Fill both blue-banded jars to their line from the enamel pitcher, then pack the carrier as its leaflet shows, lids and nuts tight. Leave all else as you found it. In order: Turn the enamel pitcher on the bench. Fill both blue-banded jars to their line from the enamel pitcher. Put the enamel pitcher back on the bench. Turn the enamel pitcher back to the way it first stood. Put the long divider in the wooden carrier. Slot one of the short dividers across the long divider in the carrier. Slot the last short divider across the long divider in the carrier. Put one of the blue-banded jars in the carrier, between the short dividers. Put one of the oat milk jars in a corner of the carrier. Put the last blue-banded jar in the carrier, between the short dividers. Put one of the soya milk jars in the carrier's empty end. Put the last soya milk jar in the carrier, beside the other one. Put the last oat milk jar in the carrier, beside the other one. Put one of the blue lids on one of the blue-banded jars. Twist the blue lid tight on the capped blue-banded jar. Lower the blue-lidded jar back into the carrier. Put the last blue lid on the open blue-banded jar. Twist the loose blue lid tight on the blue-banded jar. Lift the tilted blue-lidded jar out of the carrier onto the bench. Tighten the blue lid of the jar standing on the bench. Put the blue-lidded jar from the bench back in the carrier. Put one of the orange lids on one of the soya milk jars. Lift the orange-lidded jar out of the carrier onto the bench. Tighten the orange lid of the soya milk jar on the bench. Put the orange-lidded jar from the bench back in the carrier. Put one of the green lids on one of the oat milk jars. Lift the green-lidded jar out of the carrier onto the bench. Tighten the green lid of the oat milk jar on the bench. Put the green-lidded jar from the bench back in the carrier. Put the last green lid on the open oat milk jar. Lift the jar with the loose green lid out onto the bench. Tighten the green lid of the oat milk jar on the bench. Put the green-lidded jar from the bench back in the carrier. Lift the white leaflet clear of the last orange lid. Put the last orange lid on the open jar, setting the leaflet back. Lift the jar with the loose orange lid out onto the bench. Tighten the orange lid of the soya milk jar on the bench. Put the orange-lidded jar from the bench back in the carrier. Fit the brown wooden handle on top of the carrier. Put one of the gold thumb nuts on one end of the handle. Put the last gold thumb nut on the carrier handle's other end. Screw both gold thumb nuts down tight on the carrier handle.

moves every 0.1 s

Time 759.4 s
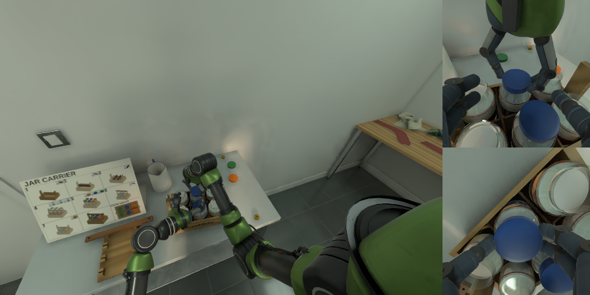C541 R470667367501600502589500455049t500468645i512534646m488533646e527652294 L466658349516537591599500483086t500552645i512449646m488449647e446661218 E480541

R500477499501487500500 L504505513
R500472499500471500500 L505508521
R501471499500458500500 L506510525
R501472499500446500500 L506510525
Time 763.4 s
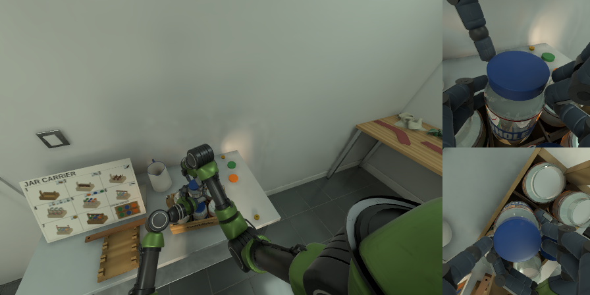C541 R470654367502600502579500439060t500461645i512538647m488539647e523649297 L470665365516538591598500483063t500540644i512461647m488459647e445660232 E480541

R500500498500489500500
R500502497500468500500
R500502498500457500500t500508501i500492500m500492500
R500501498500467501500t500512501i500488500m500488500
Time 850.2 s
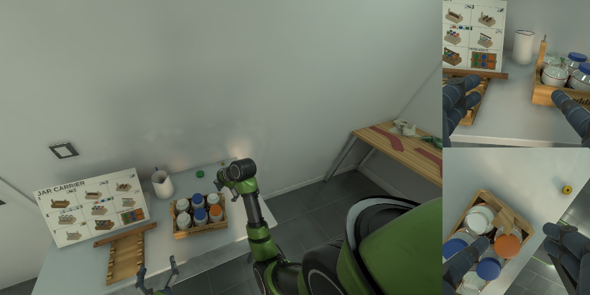C540 R510662361503600504581500442065t500458646i512540647m488540647e542658283 L442680293467521592594500534085t500552645i512449647m488449647e451634157 E480541

R557461514500515498500
R548469510500512497500
R536477507500509497500
R521486504
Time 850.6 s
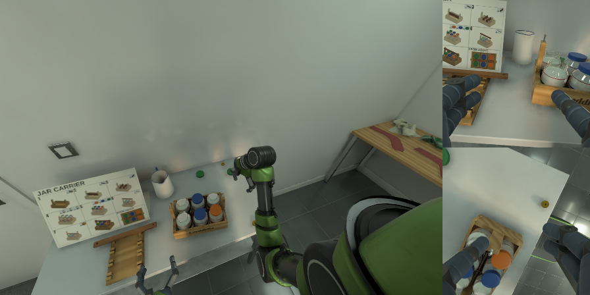C541 R527650366506600503571498430065t500458646i512540647m488540647e544656291 L442680293467521592594500534085t500552645i512449647m488449647e450634157 E480541

hold
hold
hold
hold
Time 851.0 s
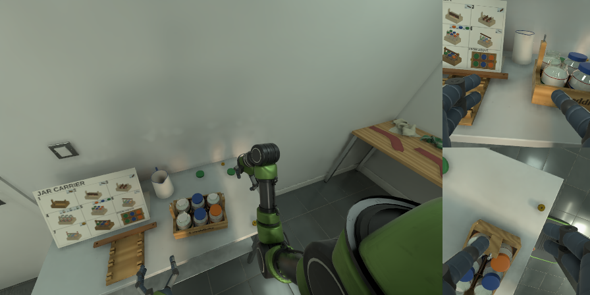C541 R529649366507600503570498429065t500458646i512540647m488540647e545655293 L442680293467521592594500534085t500552645i512449647m488449647e450634157 E480541

R500500499 B500500503
B501500513
B501499528
B502499544
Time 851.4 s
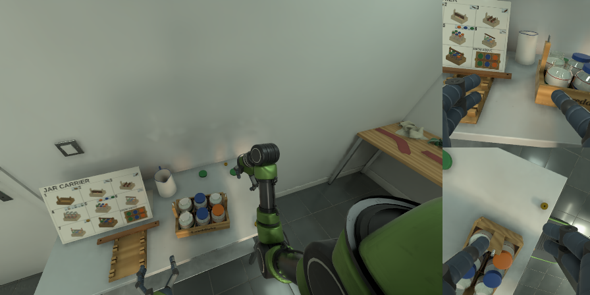C540 R529649366507600503570498429065t500458646i512540647m488540647e545655293 L442680293466521592594500534085t500552645i512449647m488449647e450634157 E480541

B502499557
B502499566
B502498573
B503498577
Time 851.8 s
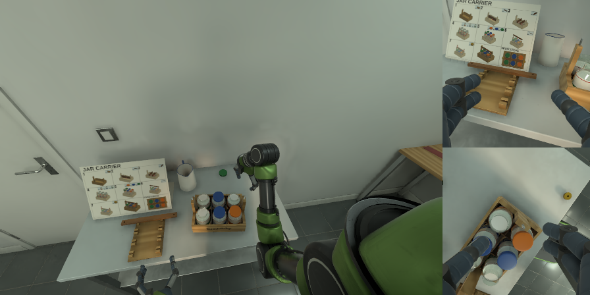C541 R529649366507600503570497429065t500458646i512540647m488540647e545655293 L442680293467521592594500534085t500552645i512449647m488449647e450634157 E480541

B503498577
B503499574
B502499567
B502499557
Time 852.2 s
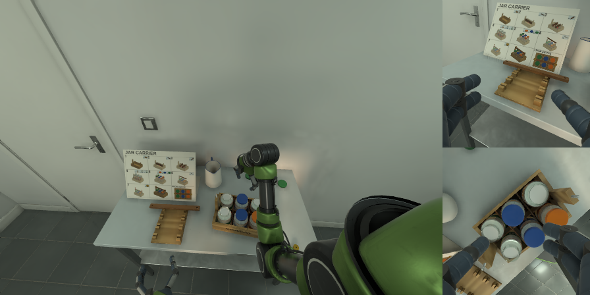C541 R529649366507600503570497429065t500458646i512540647m488540647e545655293 L442680293467521592594500534085t500552645i512449647m488449647e450634157 E480541

B501499545
B501499531
B501500515
hold
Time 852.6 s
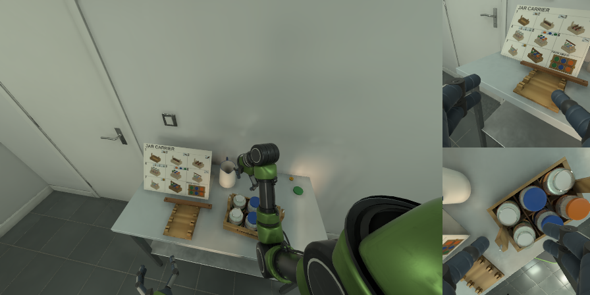C540 R529649366507600503570497429065t500458646i512540647m488540647e545655293 L442680293467521592594500534085t500552645i512449647m488449647e451634157 E480541

hold
hold
hold
R511505503500502500500t500496500i500505500m500505500
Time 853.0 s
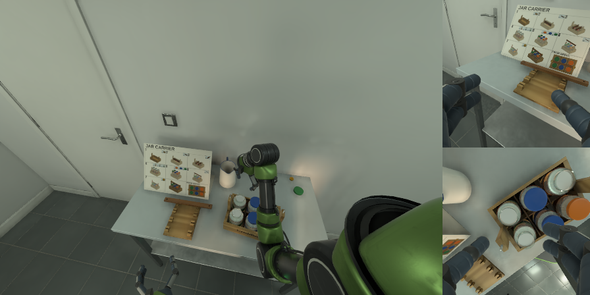C541 R529649366507600503570498429065t500458646i512540647m488540647e545655293 L442680293467521592594500534085t500552645i512449647m488449647e450634157 E480541

R523513507500505500500
R542524514500509501500
R555532519500512501500
R565537523500514502500
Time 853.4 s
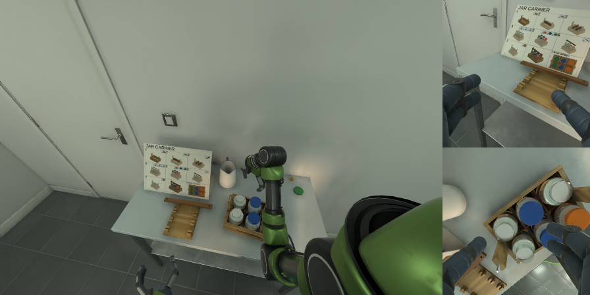C540 R541656371506600502564498423073t500454646i512544647m488545647e549656291 L442680293467521592594500534085t500552645i512449647m488449647e451634157 E480541

R569540524500515501500
R570541524500516501500
R571541524500516501500
R571540524500516501500
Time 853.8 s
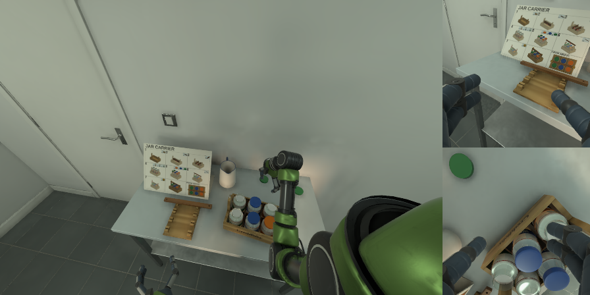C541 R564670379504600500549498413073t500454646i512545647m488545647e555656290 L442680293467521592594500534085t500552645i512449647m488449647e450634157 E480541

R571540524501515501500
R570540524501515501500
R570541524501515501500
R570540524501515501500
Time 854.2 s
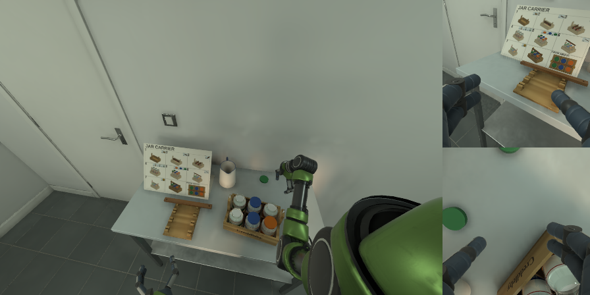C541 R588684388502600499532499405073t500454646i512545647m488545647e562653295 L442680293467521592594500534085t500552645i512449647m488449647e450634157 E480541

R570540524501515500500
R569539524501515500500
R566537523501514500500
R555530519502512500500
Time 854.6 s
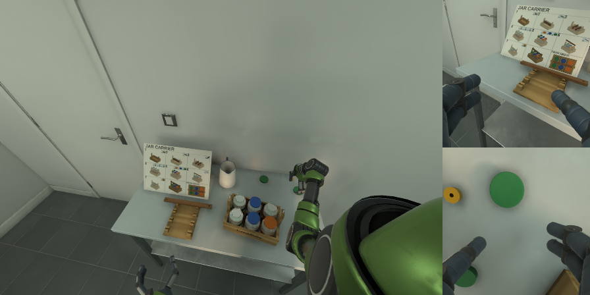C541 R611698396500600499515499401073t500454646i512545647m488545647e572647304 L442680293467521592594500534085t500552645i512449647m488449647e450634157 E480541

R540522513502509500500
R522511507
R509504503
hold
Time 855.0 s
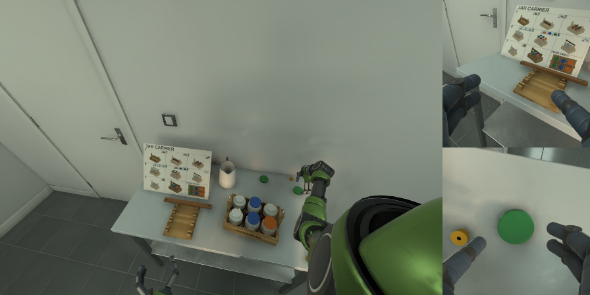C541 R622704399499600500507500400073t500454646i512545647m488545647e578642308 L441680293467521592594500534085t500552645i512449647m488449647e450634157 E480541

hold
hold
hold
hold
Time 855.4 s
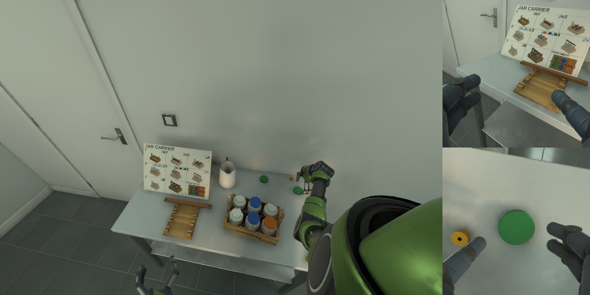C541 R622704400500600500507500400073t500454646i512545647m488545647e578642309 L442680293467521592594500534085t500552645i512449647m488449647e450634157 E480541

R499498500
R498498500
hold
R498498499
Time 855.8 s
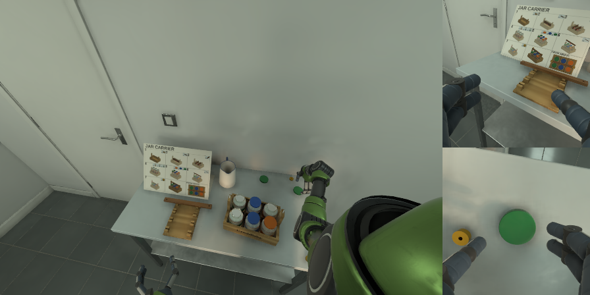C541 R622704400500600500508500400073t500454646i512545647m488545647e578642309 L442680293467521592594500534085t500552645i512449647m488449647e450634157 E480541

hold
hold
hold
R500506499
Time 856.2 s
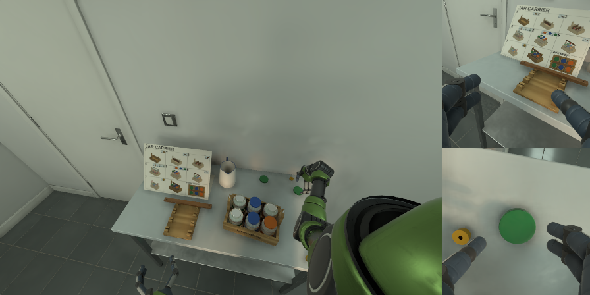C541 R622704400500600500508500400073t500454646i512545647m488545647e578642309 L442680293467521592594500534085t500552645i512449647m488449647e450634157 E480541

R500513498
R500519498t500504500i500497500m500497500
R500519498t500502500i500498500m500498500
R500518499500501500500t500504500i500496500m500497500
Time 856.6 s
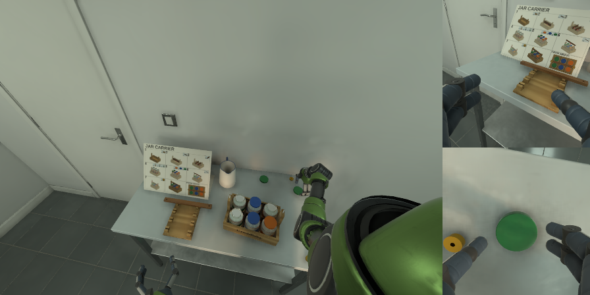C541 R622709400500600500508500400070t500456646i512543647m488543647e578642309 L442680293467521592594500534085t500552645i512449647m488449647e450634157 E480541

R500515499t500499500i500499500m500499500
R499510499t500499500i500501500
Ri500501500
hold
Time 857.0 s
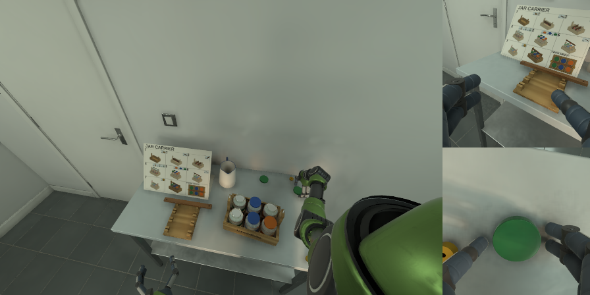C541 R622714400500600500507500400069t500456646i512543647m488543647e579641310 L442680293467521592594500534085t500552645i512449647m488449647e450634157 E480541

Rt500504500i500496500m500496500
Rt500512500i500488500m500488500
Ri500488500
Rt500512500i500488500m500488500
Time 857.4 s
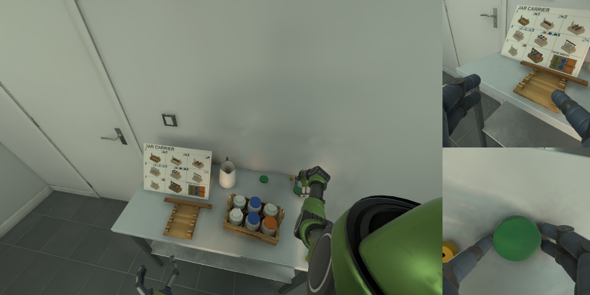C541 R622714400500600500507500400053t500464646i512535647m488535647e579641310 L442680293467521592594500534085t500552645i512449647m488449647e450634157 E480541

Rt500502499i500499499m500499499
Rt500506498i500497499m500497499
Rt500510497i500493498m500494498
Rt500511498m500493499
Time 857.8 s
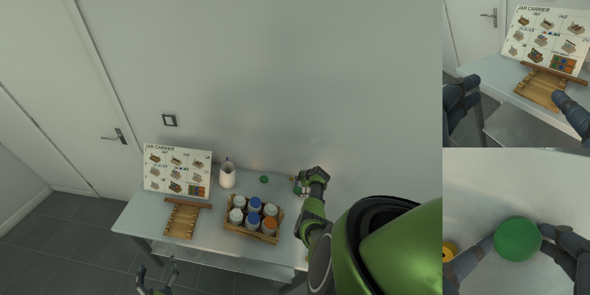C541 R622714400500600500507500400051t500466645i512535646m488534646e579641310 L442680293467521592594500534085t500552645i512449647m488449647e450634157 E480541

Rt500511498i500490499m500491499
hold
hold
R499489499500499500500
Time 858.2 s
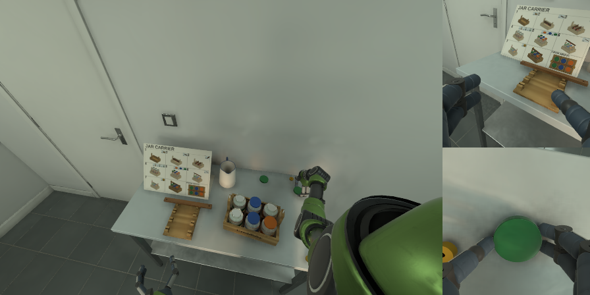C541 R622714400500600500507500400051t500466645i512534647m488534647e579641310 L442680293467521592594500534085t500552645i512449647m488449647e450634157 E480541

R495480498500498500500
R480472495500492499500
R461471491499485499500
R443470487499478499500
